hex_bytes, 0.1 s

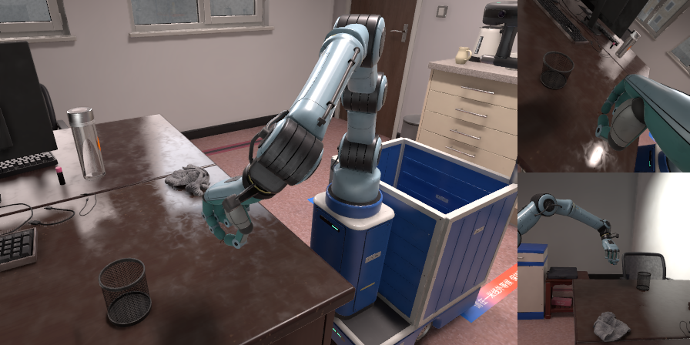R -63 425 546, -3 100 5, -72 -6 69, 0, tips 21 43 128, 22 66 129, 8 52 80, -12 49 71, -26 48 64. Camera 558, 0 45 89, 100 0 0

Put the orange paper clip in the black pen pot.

8F38957F57F3804803FFF800800800800800800800800800800800800800800800
